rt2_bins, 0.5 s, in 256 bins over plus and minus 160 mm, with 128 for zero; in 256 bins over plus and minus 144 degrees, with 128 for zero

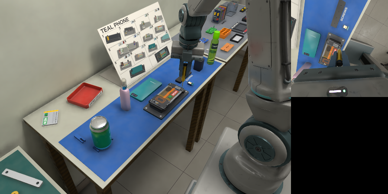R 382 -237 855, 0 1 -100, -92 -39 0, 14. Base. Camera 120 431 1359, 41 -62 -67, -84 -55 0

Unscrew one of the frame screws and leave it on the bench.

0 127 128 128 128 128 71 255 128 128 128
